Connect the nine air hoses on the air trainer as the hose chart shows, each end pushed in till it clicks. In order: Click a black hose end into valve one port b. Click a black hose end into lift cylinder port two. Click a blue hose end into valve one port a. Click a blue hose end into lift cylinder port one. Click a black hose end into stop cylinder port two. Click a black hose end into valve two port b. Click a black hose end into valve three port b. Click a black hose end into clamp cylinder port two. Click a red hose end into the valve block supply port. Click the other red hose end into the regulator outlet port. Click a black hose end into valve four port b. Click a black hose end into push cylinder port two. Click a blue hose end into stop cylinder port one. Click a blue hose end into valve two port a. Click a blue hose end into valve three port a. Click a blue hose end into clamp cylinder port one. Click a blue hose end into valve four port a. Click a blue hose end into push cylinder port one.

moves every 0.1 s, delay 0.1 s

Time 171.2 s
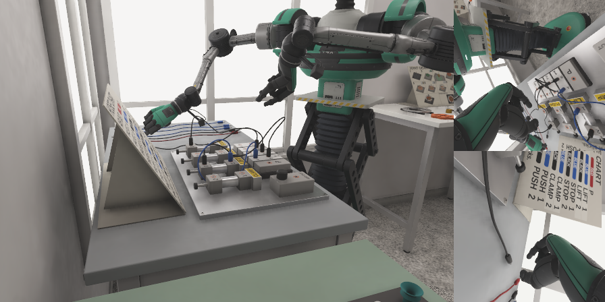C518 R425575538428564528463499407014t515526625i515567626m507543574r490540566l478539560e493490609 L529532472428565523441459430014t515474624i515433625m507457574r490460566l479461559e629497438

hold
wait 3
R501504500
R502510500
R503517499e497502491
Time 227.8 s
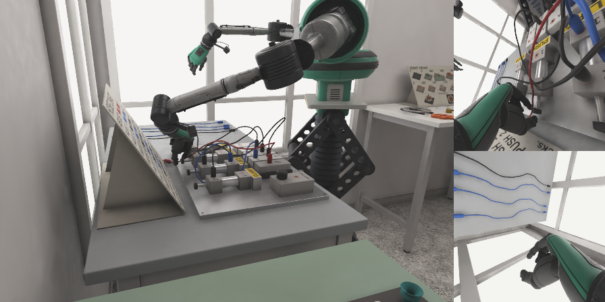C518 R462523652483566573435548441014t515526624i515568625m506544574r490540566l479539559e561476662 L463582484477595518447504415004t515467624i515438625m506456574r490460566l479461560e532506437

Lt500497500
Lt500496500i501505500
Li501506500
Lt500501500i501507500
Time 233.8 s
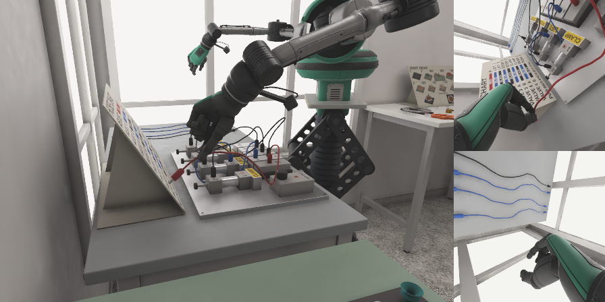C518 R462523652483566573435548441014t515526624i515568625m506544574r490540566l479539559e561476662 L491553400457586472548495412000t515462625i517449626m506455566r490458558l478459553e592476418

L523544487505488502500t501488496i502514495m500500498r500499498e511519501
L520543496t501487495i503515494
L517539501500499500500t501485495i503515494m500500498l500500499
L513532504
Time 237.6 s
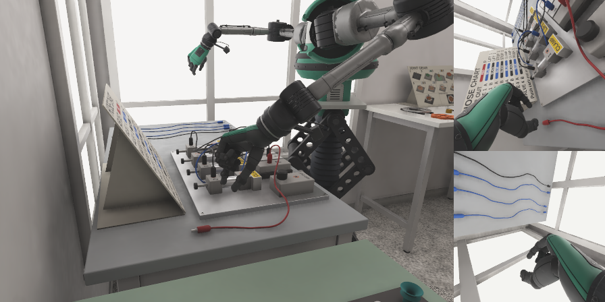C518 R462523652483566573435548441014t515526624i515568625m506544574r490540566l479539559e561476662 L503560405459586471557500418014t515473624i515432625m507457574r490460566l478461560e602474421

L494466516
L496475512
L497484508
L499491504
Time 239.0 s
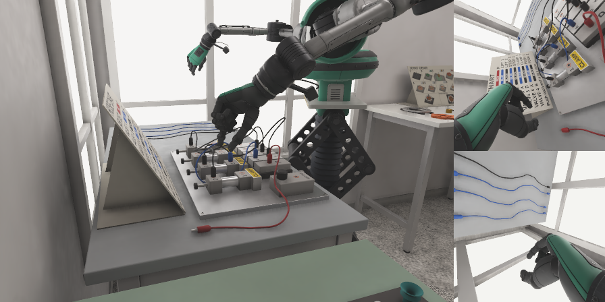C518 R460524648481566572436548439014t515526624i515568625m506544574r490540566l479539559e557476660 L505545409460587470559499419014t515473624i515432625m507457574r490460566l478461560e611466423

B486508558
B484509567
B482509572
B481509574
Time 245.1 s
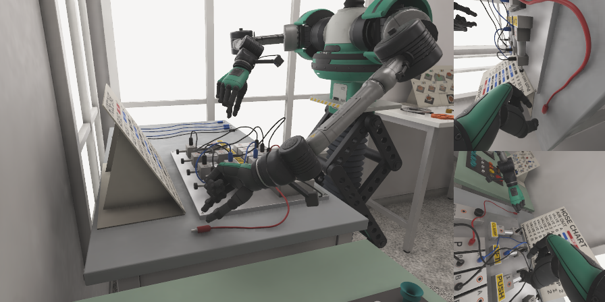C518 R504543481485599500458494409014t515526624i515568625m506544574r490540566l479539559e515490588 L493578392427565477531501405014t515473624i515432625m507457574r490460566l478461560e592500415

L500518501
L500516501
L500512501
L500509501
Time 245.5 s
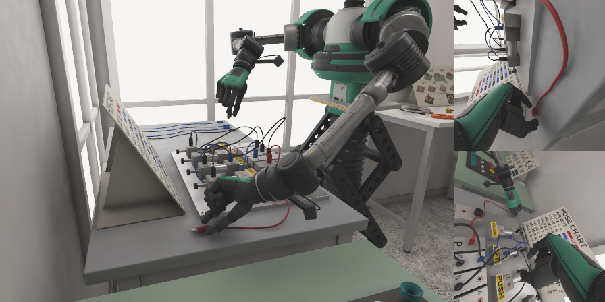C518 R504543481485599500458494409014t515526624i515568625m506544574r490540566l479539559e515490588 L493585392427565477531501405014t515473624i515432625m507457574r490460566l478461560e589505418

L500505500
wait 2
Lt501501500
Lt501498500i500503500
L500504500t501495500i501505500
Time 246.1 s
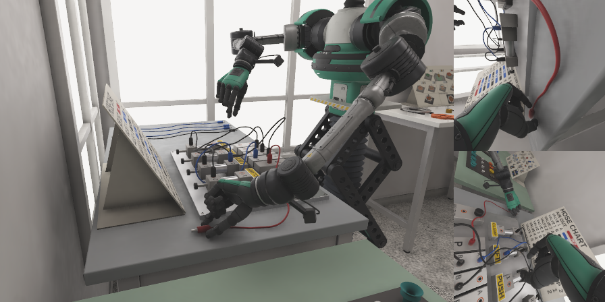C518 R504543481485599500458494409014t515526624i515568625m506544574r490540566l479539559e515490588 L493586392427564477531501405013t514473624i515433625m507457574r490460566l478461560e589506419

L500506500
Lt501495500i501506500
R499500499 L501506499t501496500i501506500
Lt501496500i501507500
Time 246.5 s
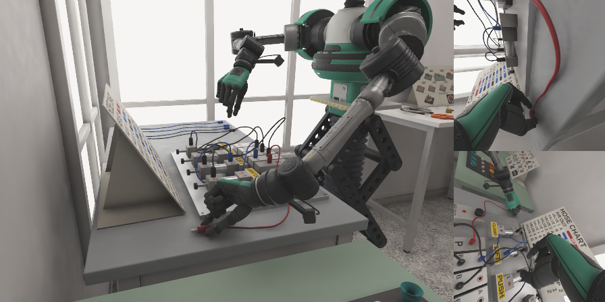C518 R505543482485599500458494409014t515526624i515568625m506544574r490540566l479539559e515490588 L493586393426564477531502405007t514468624i515435626m507457574r490460566l478461560e588507419

Lt500495500i501508499
Li501510499
Lt500495500i501511499
Lt501495500i502511499
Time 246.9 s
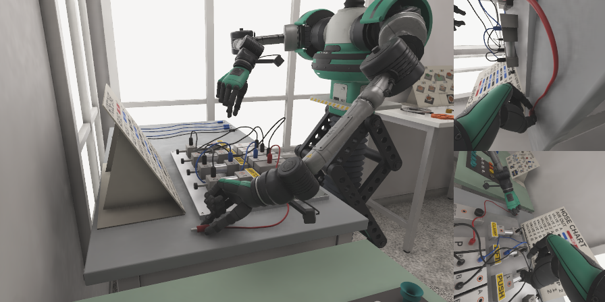C518 R505543482485599500458494409014t515526624i515568625m506544574r490540566l479539559e515490588 L493586393426564478531502405002t514464625i515438627m507457574r490460566l478461560e589507419

Lt501496499i502509497
Lt501492497i502514495m500500498r500500498l501500498
Lt502487495i503519493m500500497r500500497
L501506498t502486494i504521492m500500497l501499497
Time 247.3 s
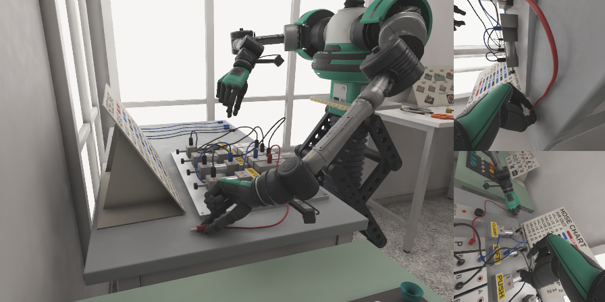C518 R505543482485599500458494409014t515526624i515568625m506544574r490540566l479539559e515490588 L493586393426564478531502405000t515462624i515438627m507457572r490460564l479461558e588507419

L504500498t502485494i504522492m500500497r500500497
L509492499500499499500t502484494i504523491m500500497r500500497l501500498
L515481503507496499500i504522492m500500497l500500498
L519471507516494500500t501488497i503516495m500500497r500500497l500500498
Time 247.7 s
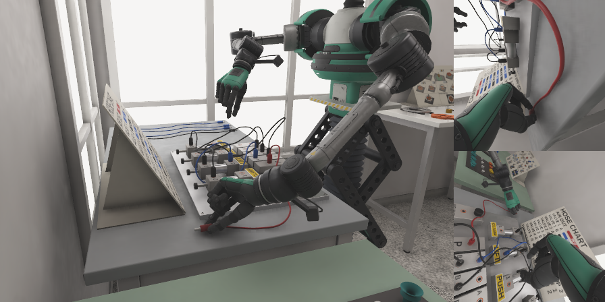C518 R504543481486599500458494409014t515526624i515568625m506544574r490540566l479539559e515490588 L496583393428565478533505406000t515463624i516440626m507456569r490460561l479460555e595502415

L522470509523492499500t501490497i502514496m500500497l500500498e528481486
L523473510527490498500t502486496i501515495m500500497r500499497l500499498e528484489
L523477510528489497500t503484494i502517494m500500497l500499498e529487491
L524480510528489497500t503482493i503518493l500499498e528490492
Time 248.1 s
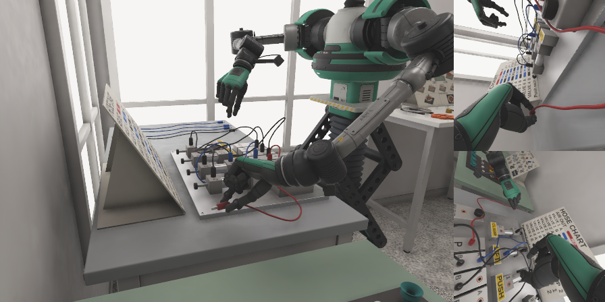C518 R504543481485599500458494409014t515526624i515568625m506544574r490540566l479539559e515490588 L506572398431572493546536419000t514464625i516441627m507456565r490459558l478459553e607495409

L524481511528489496500t503481493i503520492m500499498r500499499e529491494
L524481512528489495500l500499499
L524482513528489494500r499499499
L525483514528489493500r499499499
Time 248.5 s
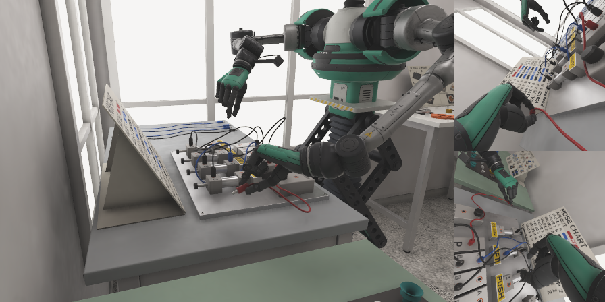C518 R504543481486599500458494409014t515526624i515568625m506544574r490540566l479539559e515490588 L516564403436576512561559447000t514464624i518441627m507455563r490458557l478458551e620491408

L525484515527489491500
L525485515526489490500
L525486517526488489500t505482493r500499499
L525487518525487488500
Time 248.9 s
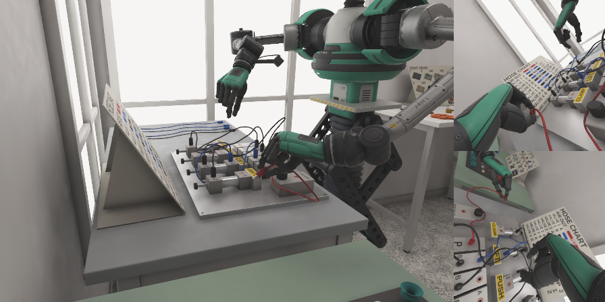C518 R504543481486599500458494409014t515526624i515568625m506544574r490540566l479539559e515490588 L526558411443576531575563483000t514464624i519441627m507455563r490458556l478458551e635488409

L526487518524487487500
L526488519523486487500
L525489520522485486500
L524490521520484485500
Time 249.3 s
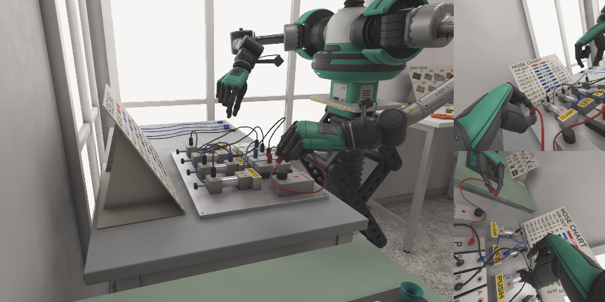C518 R504543481486599500458494409014t515526624i515568625m506544574r490540566l479539559e515490588 L537552419450573546586547519000t515464624i519441627m507455563r490457556l478458551e651485413

L523492522518482484500
L521495523516480484500
L519499523514479484500t505481493
L517504522512478484500
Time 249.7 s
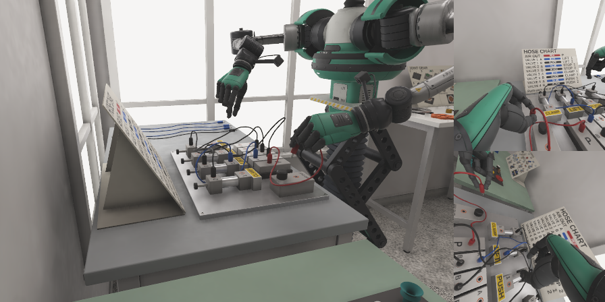C518 R504543481486599500458494409014t515526624i515568625m506544574r490540566l479539559e515490588 L546550429453573550584519551000t515464624i519441627m507455563r490457556l478458551e662479420

L512514521509477485500e516514510
L508523518506479488500e508525505
L503525512502487493500e499525499
L501524506500495497500
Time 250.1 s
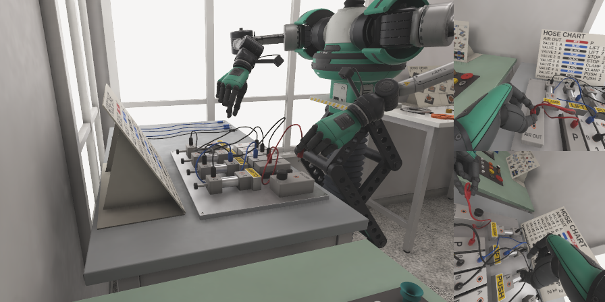C518 R504543481485599500458494409014t515526624i515568625m506544574r490540566l479539559e515490588 L550558436452576544568500574001t517464624i519441627m507455563r490457556l478458551e666487422

L500518502t504484495i500517494
L500513501t503489497i499512496
L500508500t501491498i499510497e494498495
Lt500490497
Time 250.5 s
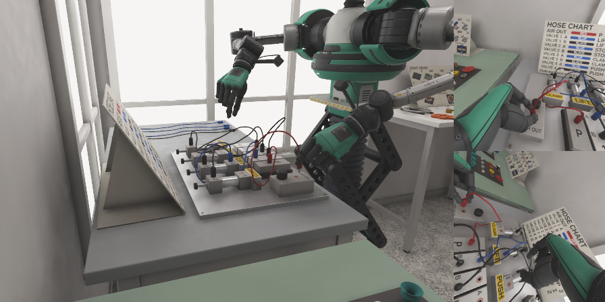C518 R504543481485599500458494409014t515526624i515568625m506544574r490540566l479539559e515490588 L550564436452576543567500574001t519464625i516441626m507455563r490457556l478458551e664490421

Lt499490497r500500501
hold
hold
L500500501
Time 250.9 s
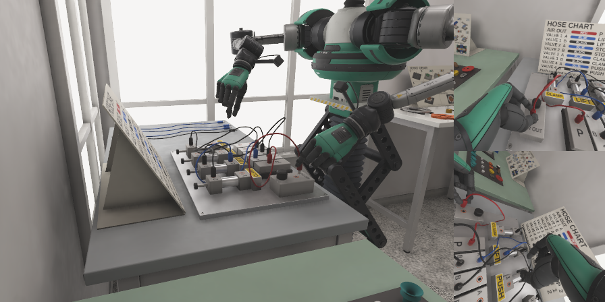C518 R504543481485599500458494409014t515526624i515568625m506544574r490540566l479539559e515490588 L550564436452577543567500574001t518464625i515440627m507455563r490457557l478458551e663489421

Lt498490497
hold
hold
hold
hold
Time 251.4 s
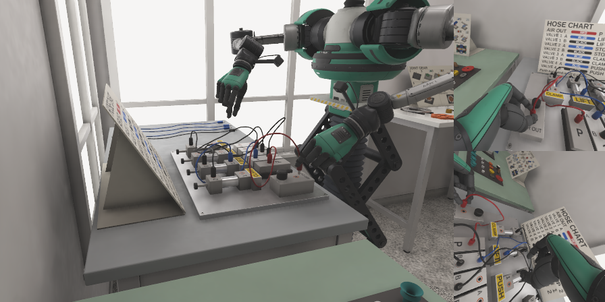C518 R504543481485599500458494409014t515526624i515568625m506544574r490540566l479539559e515490588 L550565436452577543567500574001t517464625i515440627m507455563r490457557l478458551e663489420

hold
L498500502497500502500
L496501504494500504500e497506499
L496501503495500504500e496504498
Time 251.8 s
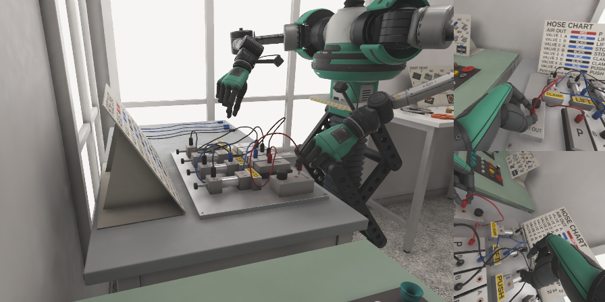C518 R504543481485599500458494409014t515526624i515568625m506544574r490540566l479539559e515490588 L549565437451577541567503574001t517464625i515440627m507455563r490457557l478458551e663491420

L498502502t498490497m500500501e495500497
L500502500e496499498
Le497497498
hold
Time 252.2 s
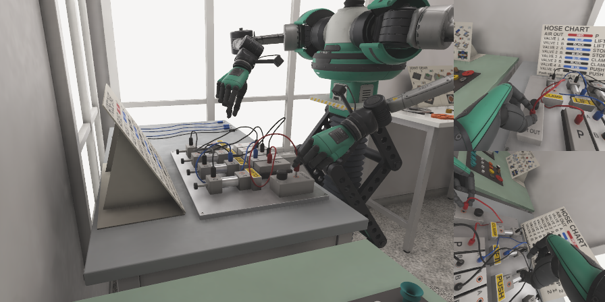C518 R504543481485599500458494409014t515526624i515568625m506544574r490540566l479539559e515490588 L548566437449577539567507574001t515464625i515440627m507455564r490457557l478458551e661490419

L500500500
hold
hold
hold
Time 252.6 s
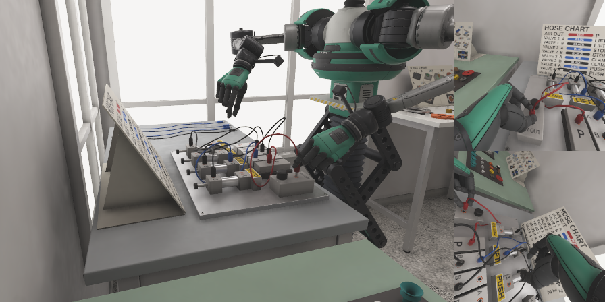C518 R504543481485599500458494409014t515526624i515568625m506544574r490540566l479539559e515490588 L548566437449577539567507574001t515464625i515440627m507455564r490457557l478458551e661490419

L500499500501500499500
L500499500503500498500
L499499501503500498500e495494496
L499500500502500499500e495494496
Le495496497
